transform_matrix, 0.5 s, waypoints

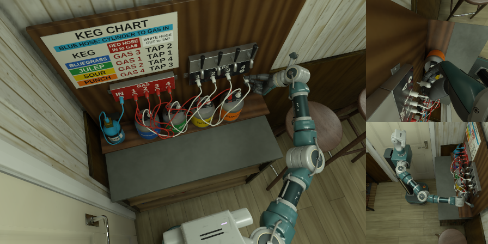R 726 -290 1125, 41 88 -23, 1 -26 -97, 10, tips 16 34 124, 24 59 125, 6 59 125, -10 43 56, -22 41 51. Base. Camera 112 59 2057, 42 -4 -91, -10 -100 0
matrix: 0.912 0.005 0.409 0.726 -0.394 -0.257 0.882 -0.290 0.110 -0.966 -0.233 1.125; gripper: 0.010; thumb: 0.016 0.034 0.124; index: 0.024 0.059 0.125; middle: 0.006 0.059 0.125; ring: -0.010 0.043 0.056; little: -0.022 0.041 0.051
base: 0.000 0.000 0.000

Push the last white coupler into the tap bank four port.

matrix: 0.893 0.030 0.448 0.742 -0.427 -0.252 0.868 -0.288 0.139 -0.967 -0.212 1.123; gripper: 0.000; thumb: 0.018 0.051 0.118; index: 0.022 0.049 0.123; middle: 0.006 0.050 0.121; ring: -0.010 0.042 0.056; little: -0.021 0.041 0.052
